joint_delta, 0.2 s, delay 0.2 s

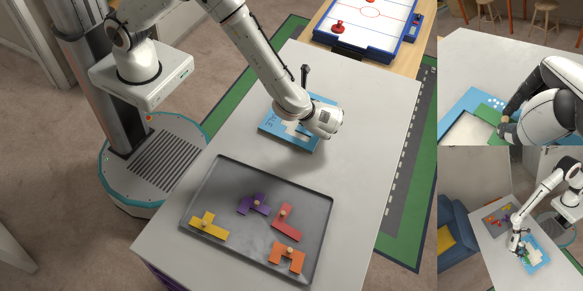R joints 0 42 92 -99 -47 139, 710 196 57, -25 56 -79, 96 25 -12, 3, tips 21 47 177, 23 79 178, 9 64 90, -14 60 80, -31 59 72. Torso joints 463. Base. Camera 785 -582 856, -31 49 -82, 85 53 0

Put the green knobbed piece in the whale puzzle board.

R499511496506503491497t501509498i501492498m500500500r500500500l501500500 B500500500
